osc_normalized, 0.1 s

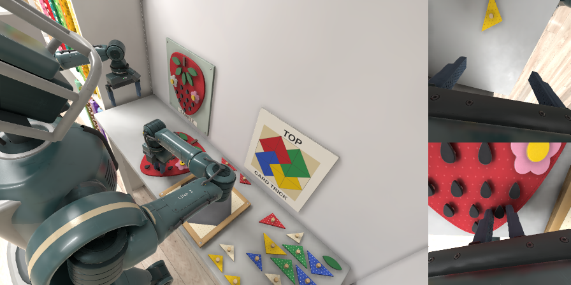R 331 91 24, -1 0 -100, 27 -96 -1, 23. L 371 404 172, 0 1 -100, -100 -9 0, 110. Base. Camera 79 -434 742, 52 49 -70, 75 -66 9

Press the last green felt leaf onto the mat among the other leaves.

[0.000, 0.000, 0.019, 0.000, 0.000, 0.000, 0.58, 0.000, 0.000, 0.000, 0.000, 0.000, 0.000, -1.00, 0.000, 0.000, 0.000]
